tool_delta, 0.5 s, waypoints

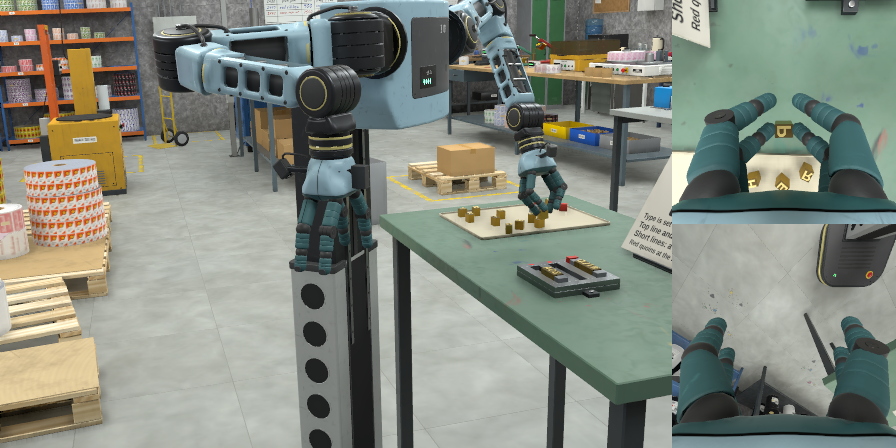R -13 298 1001, 0 100 0, 46 0 89, 112, tips 19 -66 131, 19 66 131, -19 66 131, -19 -66 131. L 473 419 1692, 14 90 -40, -96 3 -27, 15, tips 19 16 131, 19 -15 131, -19 -17 131, -19 17 132. Base. Camera 1369, -1 25 97, 100 4 0

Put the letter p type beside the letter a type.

R500500500t500500500i500500500m500500500r500500500 L640545563507500504501t500500500i500500501m500506498r500493497 B500500500
